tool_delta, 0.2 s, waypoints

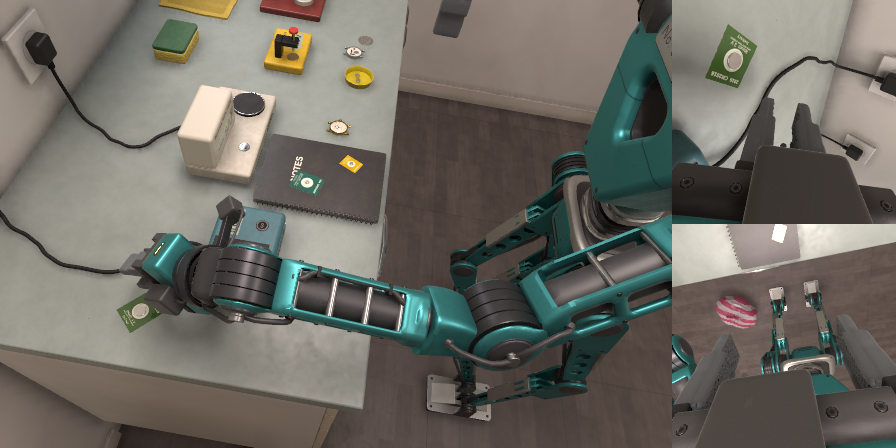R 160 291 512, 0 100 0, 15 0 99, 94. L -202 555 274, -72 61 32, -56 -79 23, 20. Camera 626, 8 83 55, 100 -9 0

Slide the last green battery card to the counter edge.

R500500500500500500500 L524495521501504498500
